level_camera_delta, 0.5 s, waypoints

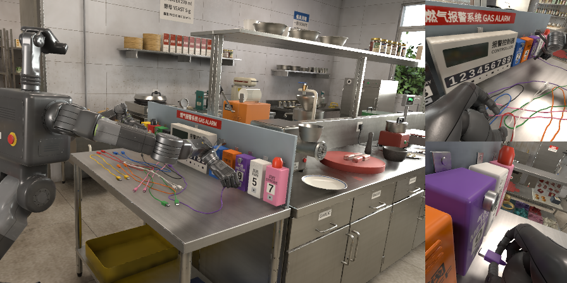R 118 493 1350, 34 92 20, 63 -7 -78, 4, tips 20 32 107, 18 58 108, 6 45 62, -10 43 56, -22 42 50. L -353 392 1675, 15 74 -65, -97 0 -23, 13, tips 15 -27 124, 15 -66 125, 6 -44 74, -10 -41 66, -21 -39 59. Base. Camera 526, 1 21 98, 100 -6 0

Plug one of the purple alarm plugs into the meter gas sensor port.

R508499506500491497496t501512494i502488493m500500499r500500500l501500500 L500500500500500500501t500500499i500499500m500500500r500500500l500500500 B500500500
